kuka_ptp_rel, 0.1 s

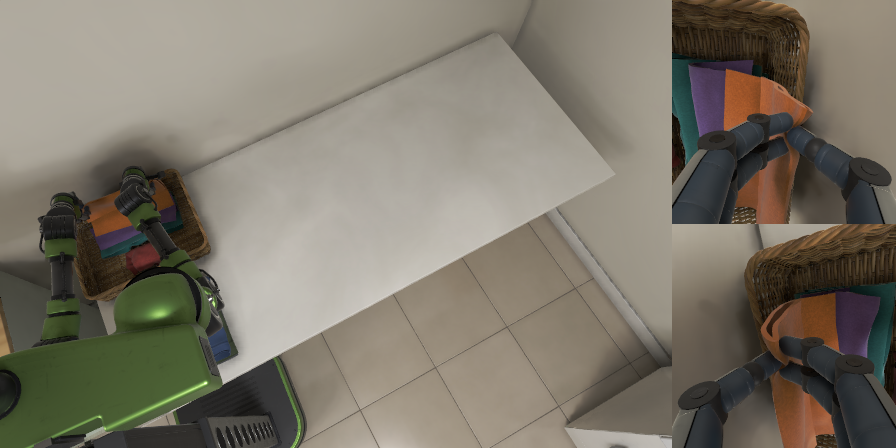R joints -12 15 86 -20 -42 -157, 700 -127 183, 37 -2 -93, -93 5 -37, 0, tips 0 -10 144, 12 4 146, -12 3 145. L joints -16 17 83 -22 -42 -155, 704 88 183, 37 0 -93, 93 1 37, 0, tips 0 11 144, 12 -1 145, -12 -2 146. Torso joints 744. Base. Camera -186 -446 1560, 34 -12 -93, -41 -91 -3

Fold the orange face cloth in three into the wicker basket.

L: PTP_REL {A1 -0.08, A2 0.02, A3 -0.05, A4 -0.11, A5 -0.01, A6 0.12}
L: GRIP(0.2)
